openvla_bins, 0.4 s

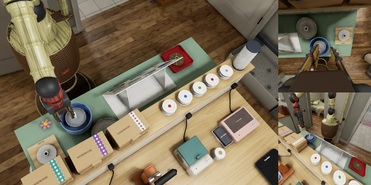R -329 104 1077, -7 44 89, -82 48 -30, 40. Base. Camera 2114, 8 -44 -89

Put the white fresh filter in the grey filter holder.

72 182 131 128 128 128 76 128 128 128
